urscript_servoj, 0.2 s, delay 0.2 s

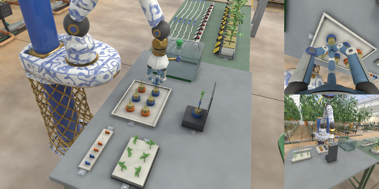R joints -24 26 -19 123 15 34 79, 436 50 85, 0 0 -100, 9 -100 0, 3, tips 0 -9 146, 8 5 146, -9 5 146. Torso joints 589. Base. Camera 726 -745 719, -32 69 -65, 90 43 3
servoj([-0.4180, 0.4549, -0.3304, 2.1395, 0.2554, 0.5863, 1.3823])
rq_move(250)
set_thumb([0.000, -0.009, 0.146])
set_index([0.008, 0.005, 0.146])
set_middle([-0.009, 0.005, 0.146])
set_torso([0.589])
set_base([0.000, 0.000, 0.0000])

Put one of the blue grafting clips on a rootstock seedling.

servoj([-0.4233, 0.4426, -0.3369, 2.1363, 0.2477, 0.6019, 1.3888])
rq_move(255)
set_thumb([0.000, -0.006, 0.144])
set_index([0.003, 0.002, 0.143])
set_middle([-0.002, 0.003, 0.143])
set_base([0.000, 0.000, -0.0001])
